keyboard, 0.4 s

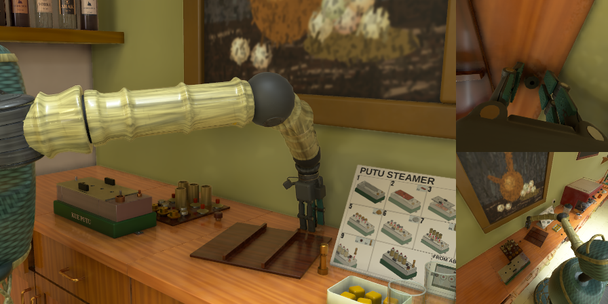R 270 512 1523, 13 98 15, 66 -20 72, 41. Base. Camera 536, 0 19 98, 100 -1 0

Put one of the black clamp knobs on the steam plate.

> a1 x21
